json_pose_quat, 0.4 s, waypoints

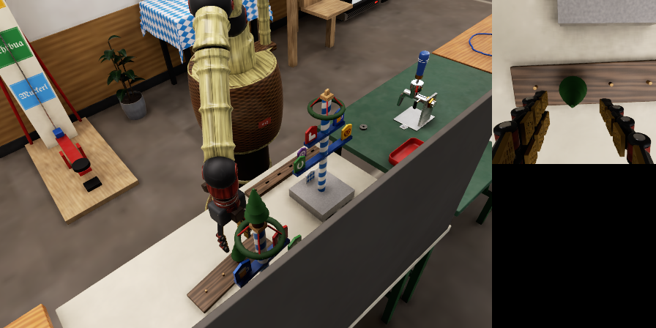R 598 -400 133, -1 0 -100, 19 -98 -1, 62. Base. Camera 1168 -638 1012, -63 34 -69, 56 82 -10
{"arm": {"position": [0.598, -0.400, 0.133], "rotation": [0.002, -0.995, -0.097, 0.005], "gripper": 0.062}, "base": [0.000, 0.000, 0.000]}

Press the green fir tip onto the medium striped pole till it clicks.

{"arm": {"position": [0.599, -0.398, 0.049], "rotation": [0.002, -0.995, -0.097, 0.004]}}
